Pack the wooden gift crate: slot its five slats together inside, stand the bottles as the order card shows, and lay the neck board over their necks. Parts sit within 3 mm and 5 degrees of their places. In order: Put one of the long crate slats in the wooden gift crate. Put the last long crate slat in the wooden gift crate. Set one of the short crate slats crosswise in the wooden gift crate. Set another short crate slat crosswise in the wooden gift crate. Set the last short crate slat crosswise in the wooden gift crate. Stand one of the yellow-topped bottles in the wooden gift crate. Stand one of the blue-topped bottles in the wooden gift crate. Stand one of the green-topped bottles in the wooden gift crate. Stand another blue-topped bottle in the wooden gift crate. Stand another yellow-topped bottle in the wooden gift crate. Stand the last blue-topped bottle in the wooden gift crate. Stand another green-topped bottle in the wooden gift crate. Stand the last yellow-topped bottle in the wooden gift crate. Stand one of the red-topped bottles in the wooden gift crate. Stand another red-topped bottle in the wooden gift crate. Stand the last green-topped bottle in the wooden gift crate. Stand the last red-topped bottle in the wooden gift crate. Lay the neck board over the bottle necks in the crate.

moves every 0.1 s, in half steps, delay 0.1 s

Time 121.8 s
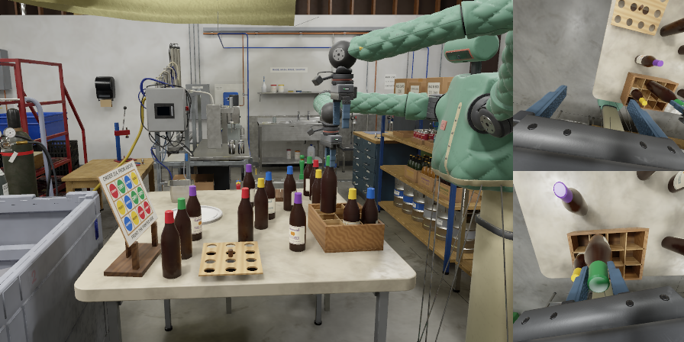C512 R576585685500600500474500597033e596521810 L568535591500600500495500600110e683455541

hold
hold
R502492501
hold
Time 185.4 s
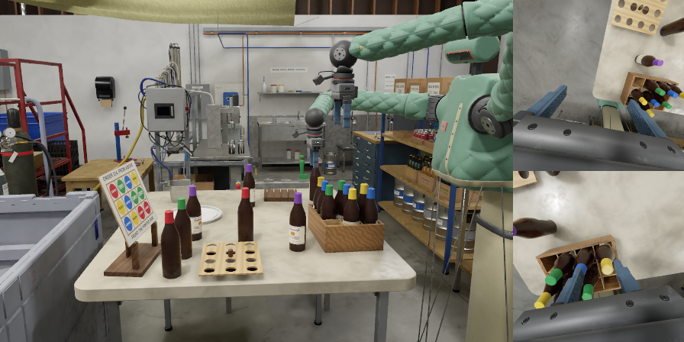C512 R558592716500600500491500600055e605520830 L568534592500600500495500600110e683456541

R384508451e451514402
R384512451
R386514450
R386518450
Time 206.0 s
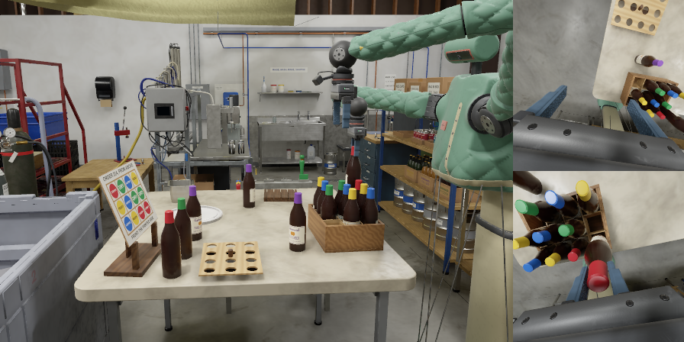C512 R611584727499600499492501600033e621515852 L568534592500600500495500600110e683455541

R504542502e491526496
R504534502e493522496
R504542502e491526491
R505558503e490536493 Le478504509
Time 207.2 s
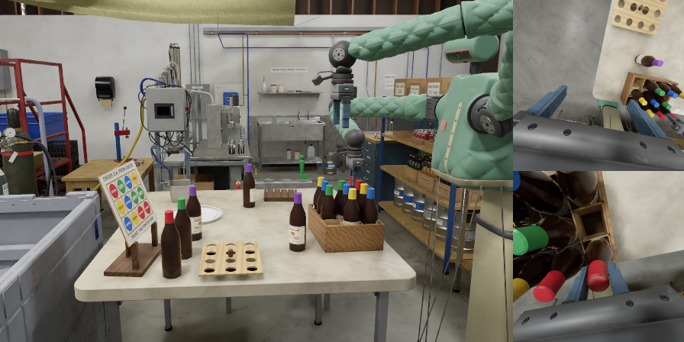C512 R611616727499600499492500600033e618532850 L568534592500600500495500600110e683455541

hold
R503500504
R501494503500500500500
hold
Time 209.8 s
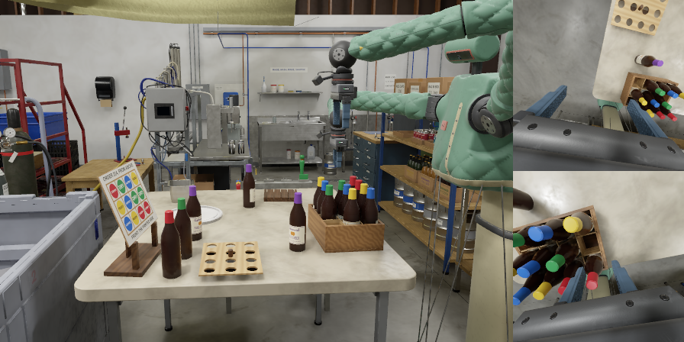C512 R583595738500600499492501600048e624521856 L567534592500600500495500600110e683455541

R385498548e493506492
R382500549e489508490
R380502548e482512482
R383508547e477512475
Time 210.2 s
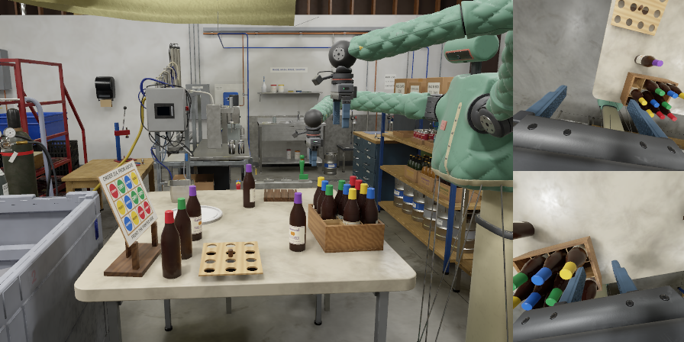C512 R556596748500600499492501600048e623522856 L568534592500600500495500600110e683455541

R382514549e471512468
R385514548
R391510544
R413508535
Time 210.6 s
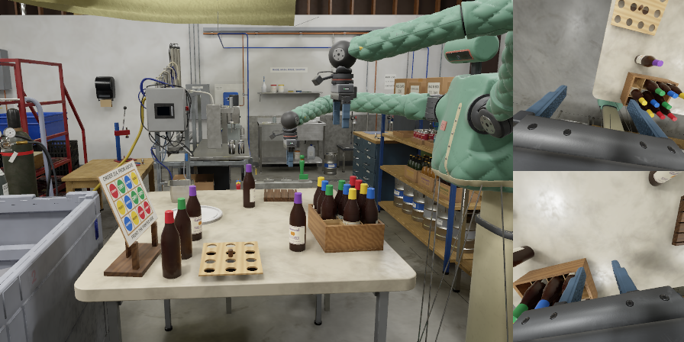C512 R533598757501600499492501600048e619524850 L567535592500600500495500600110e683455541

R443504525
R473500513
hold
R502498501
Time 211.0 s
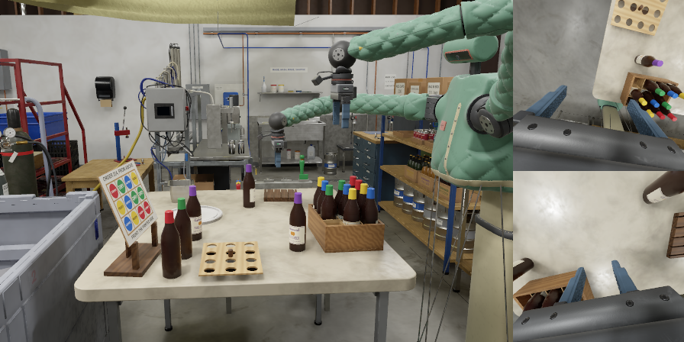C512 R525599760500600500492500600048e617525848 L568534592500600500495500600110e684455541

R502498501
hold
B500501500
B501503499
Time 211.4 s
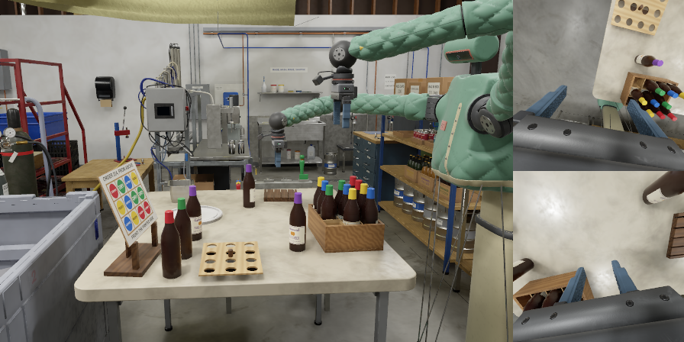C512 R525599760500600500492500600048e616525848 L568534592500600500495500600110e683455541

B502506498
B502509498
B503511497
B504514496
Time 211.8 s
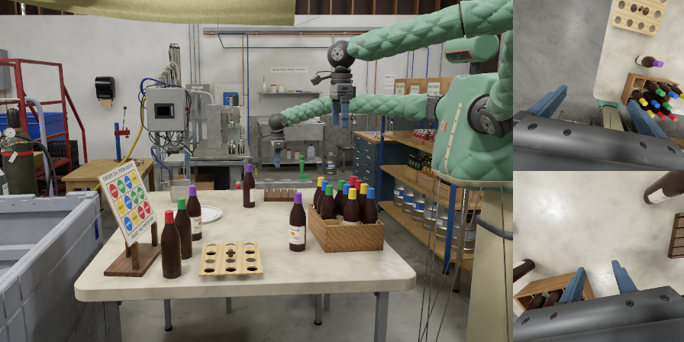C512 R524599758500600500493500600048e617525845 L566534589500600500496500600110e681455538

B505518495
B506520495
B507523494
B507526493
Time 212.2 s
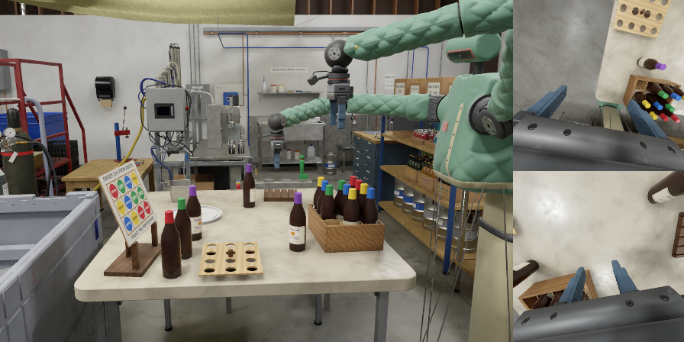C512 R523599753500600499495500600048e617525838 L562534584500600500497500600110e676455530

B508528492
B509531492
B509533491
B510535491
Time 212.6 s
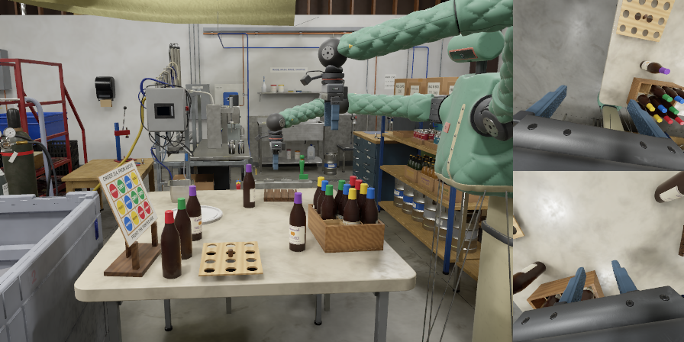C512 R521599745500600500497500600048e617525828 L556534575500600500500500600110e669455518

B511538490
B512540489
B513543488
B512544488
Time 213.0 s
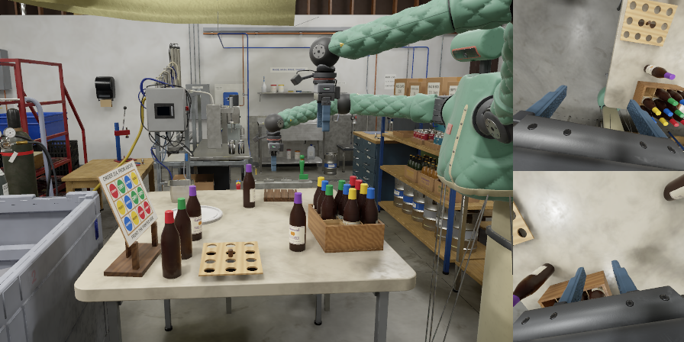C512 R518599735500600500500500600048e617525814 L547534563500600500503500600110e658455503

B513547488
B514547488
B514549487
B515551486
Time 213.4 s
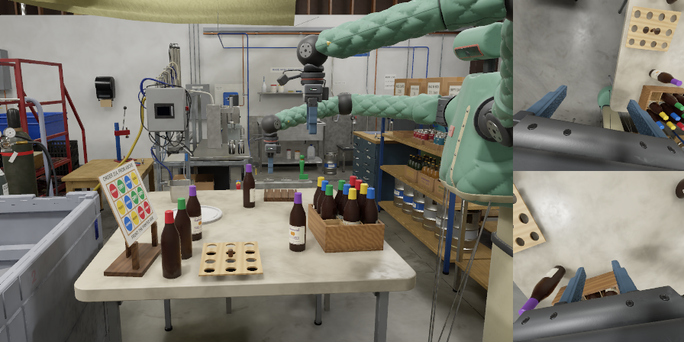C512 R514599722500600500504500600048e616525798 L537534550500600500507500600110e645455485

B516553486
B516553486
B516556485
B516556485
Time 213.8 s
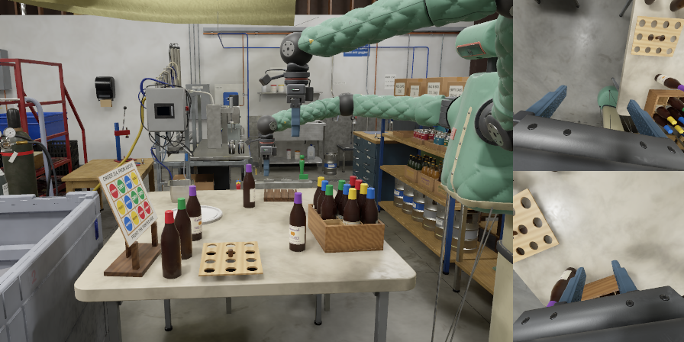C512 R509599708500600500509500600048e614525780 L524534535500600500512500599110e629455466

B517557485
B517559484
B517559484
B518560484
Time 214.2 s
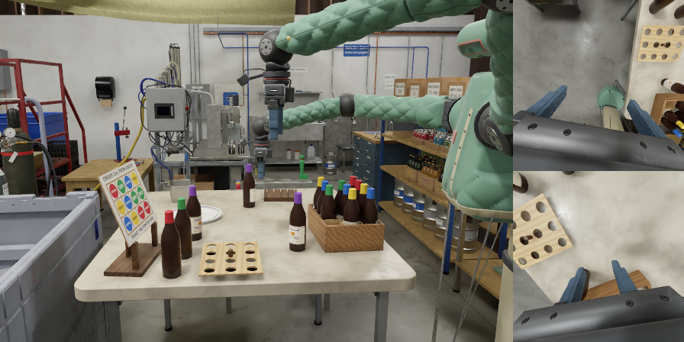C512 R503599692499600500514500599048e611525760 L508534518500600500517500599110e612455446

B517559484
B517559484
B518560484
B517559484
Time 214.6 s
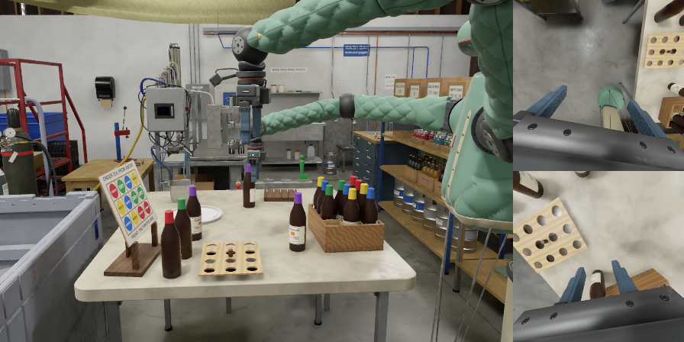C512 R495599677500600500519500598048e607525740 L492534503500600500522500598110e592455426

B517559484
B517558484
B517558484
B517558485
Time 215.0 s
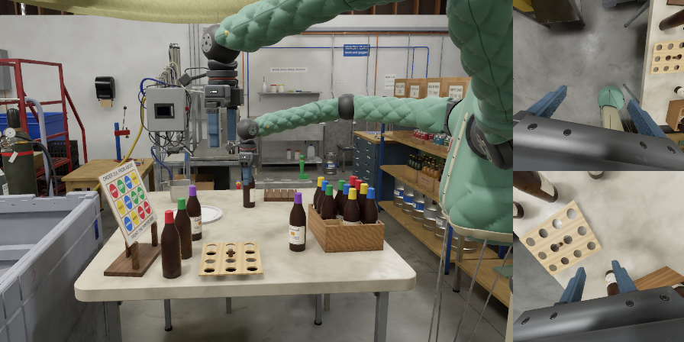C512 R488599663499600500524500597048e603525720 L476534490500600500527500596110e572455408

B517557485
B516555485
B516555485
B516555486
